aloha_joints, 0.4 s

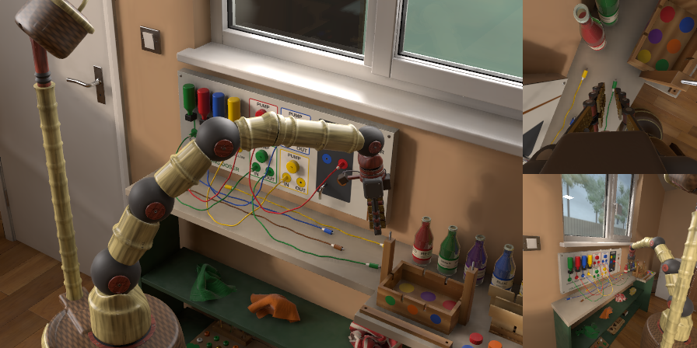R joints 15 28 12 65 -2 65 24, 744 -204 142, 15 -7 -99, -63 -78 -4, 19. Torso joints 13. Base. Camera -512 -1530 1346, 47 73 -50, 84 -54 0
[0.270, 0.492, 0.204, 1.136, -0.027, 1.140, 0.423, 0.15, 0.013, 0.000, 0.000, 0.000]

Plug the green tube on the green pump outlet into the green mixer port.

[0.304, 0.650, 0.178, 1.009, -0.023, 1.241, 0.652, 0.15, 0.013, 0.000, 0.000, 0.000]
